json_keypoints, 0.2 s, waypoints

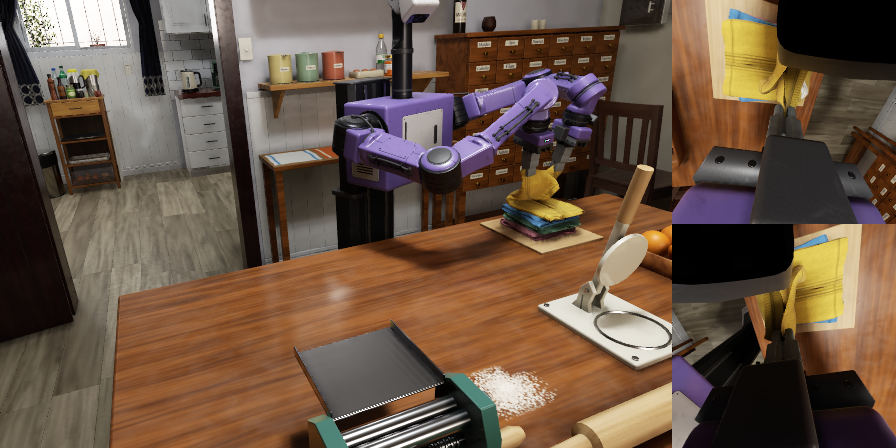R 419 90 186, -12 19 -97, 91 -37 -19, 5. L 458 185 185, -22 -5 -97, -91 38 19, 5. Base. Camera 963 -1157 531, -68 64 -35, 70 72 -5
{"right": {"points": [434.1, 67.2, 302.4, 407.8, 94.9, 187.9, 430.8, 85.5, 183.2]}, "left": {"points": [484.9, 190.7, 301.3, 446.8, 189.2, 186.9, 469.2, 179.9, 182.2]}, "base": [0.0, 0.0, 0.000]}

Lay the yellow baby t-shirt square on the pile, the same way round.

{"right": {"points": [455.8, 58.0, 283.0, 424.0, 88.0, 170.6, 445.7, 79.1, 164.7]}, "left": {"points": [506.1, 181.8, 282.1, 464.5, 182.3, 169.1, 482.4, 174.9, 164.3]}}
